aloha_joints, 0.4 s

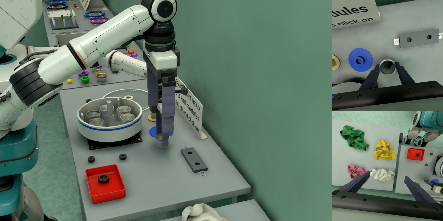R joints 145 44 -126 57 -61 115 -172, 462 -423 404, 0 0 -100, 0 100 0, 128. L joints 90 0 -101 44 -82 83 46, 588 31 40, 0 0 -100, 5 -100 0, 57. Torso joints 365. Camera 246 -1251 866, 24 85 -47, 96 -27 0
[1.571, 0.004, -1.761, 0.774, -1.429, 1.441, 0.808, 0.45, 2.533, 0.760, -2.193, 1.003, -1.071, 2.009, -3.001, 1.00, 0.365]

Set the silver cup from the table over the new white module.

[1.634, 0.026, -1.737, 0.818, -1.408, 1.497, 0.829, 0.41, 2.533, 0.760, -2.193, 1.003, -1.071, 2.010, -3.001, 1.00, 0.364]
